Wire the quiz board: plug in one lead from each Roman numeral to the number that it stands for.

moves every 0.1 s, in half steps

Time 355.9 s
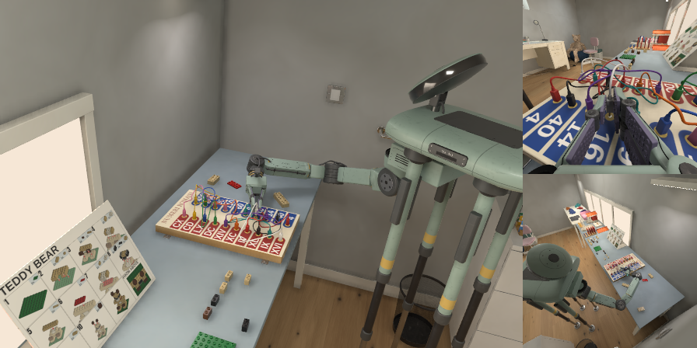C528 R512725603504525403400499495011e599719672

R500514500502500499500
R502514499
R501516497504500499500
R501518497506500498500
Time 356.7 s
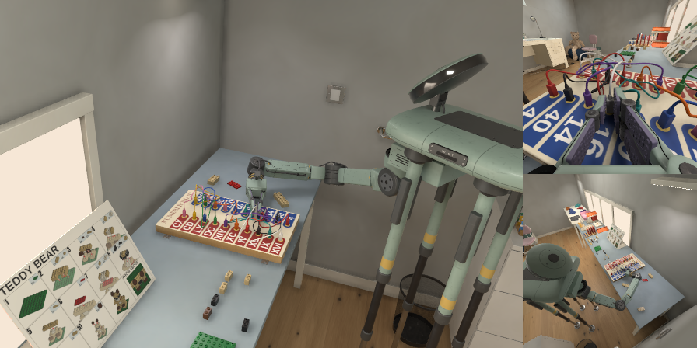C528 R512728603503527404400499496011e599720672

R501526497
R501530496
R501536496510500497500
R501540496
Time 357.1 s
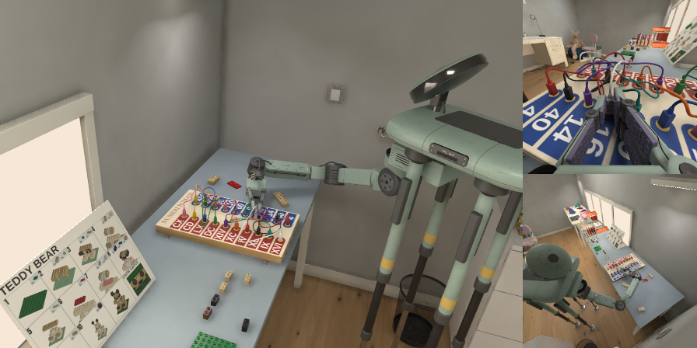C528 R512729603503527404400498496011e599721672

R498502501499500498500
R500502500501498497500
R499502498
hold
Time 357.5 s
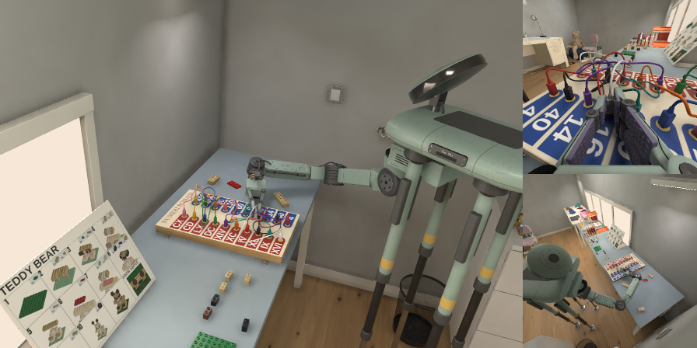C528 R512729603504527404400499496011e599721672

hold
hold
R502502499501500497500
hold
hold
R500500500500500500500
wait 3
R500500500500500500515
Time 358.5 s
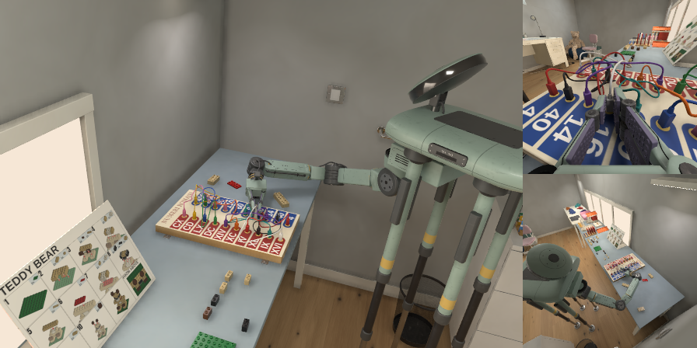C528 R512729603504527404400499496011e599721672

hold
hold
hold
hold
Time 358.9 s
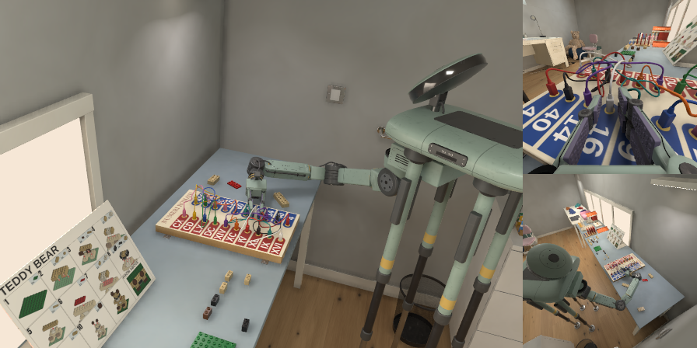C528 R512729603504527404400499496026e599721672

R500498508
R499494517502500499500
R499486536
R498478555
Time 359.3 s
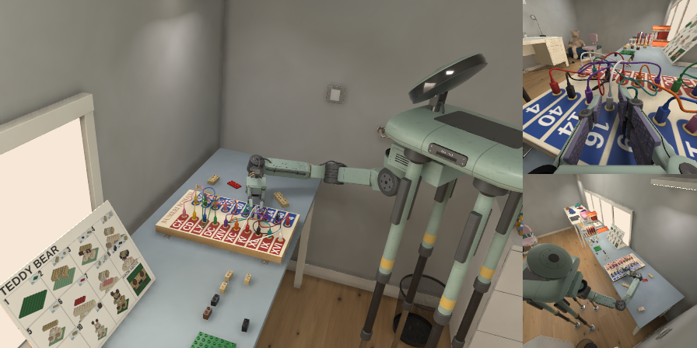C528 R512727607504528404400499496026e599719673

R499468570499506498500
R499460576500516500514
R500450580500524500500
R502446575500526500534
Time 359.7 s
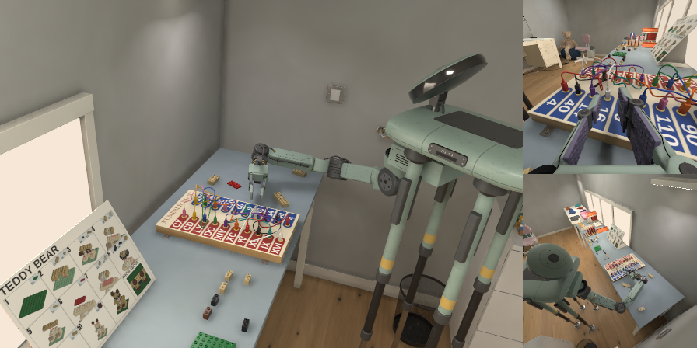C528 R512719623494528404400500506030e605715677

R501446565500528500500
R500448554500528500538
R500454542500524500500
R502466527500518500526
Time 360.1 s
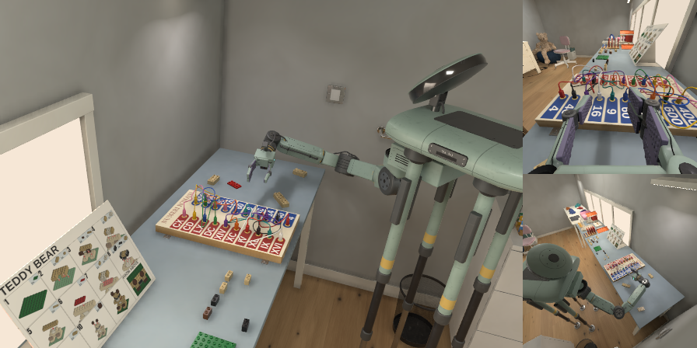C528 R512708635475528407403499526063e615712683

R500482513500510500500
hold
hold
hold
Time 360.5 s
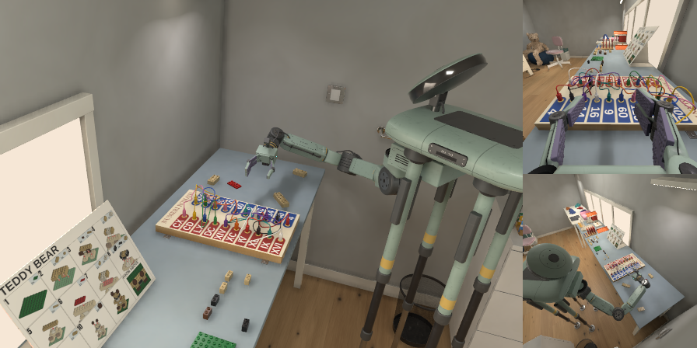C528 R512706636471528409405499530080e617711683

hold
hold
hold
hold
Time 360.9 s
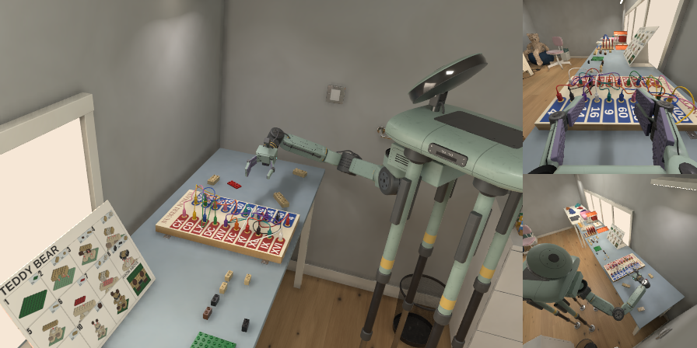C528 R512706636471528408405499530080e617711683

hold
hold
hold
hold
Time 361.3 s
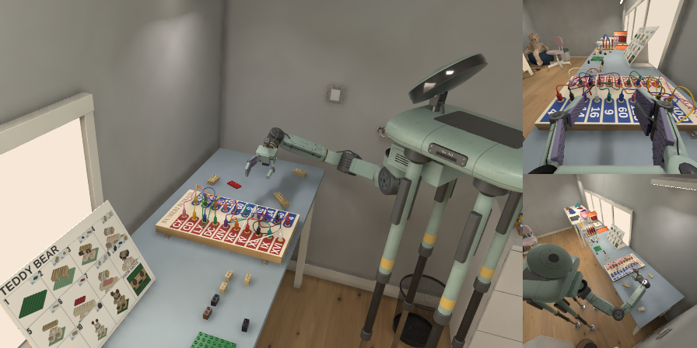C528 R512706636471528408405499530080e617711683

done
